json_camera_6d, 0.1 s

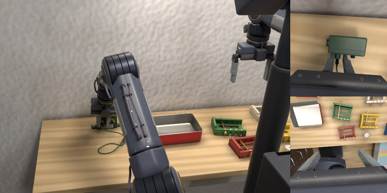R 353 -64 1145, -3 88 47, 98 -7 19, 110. L -170 111 1380, -16 77 62, 97 2 23, 23. Base. Camera 798, 3 -88 -47
{"right": {"position": [0.353, -0.064, 1.145], "rotation": [-0.196, -0.469, 0.861, 0.980, -0.067, 0.187], "gripper": 0.110}, "left": {"position": [-0.170, 0.111, 1.380], "rotation": [-0.161, -0.642, 0.750, 0.974, 0.020, 0.225], "gripper": 0.023}, "base": [0.000, 0.000, 0.000]}

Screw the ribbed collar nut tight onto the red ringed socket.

{"right": {"position": [0.353, -0.064, 1.145], "rotation": [-0.196, -0.470, 0.861, 0.980, -0.068, 0.186], "gripper": 0.110}, "left": {"position": [-0.172, 0.111, 1.380], "rotation": [-0.244, -0.627, 0.740, 0.940, -0.341, 0.021], "gripper": 0.023}, "base": [0.000, 0.000, 0.000]}
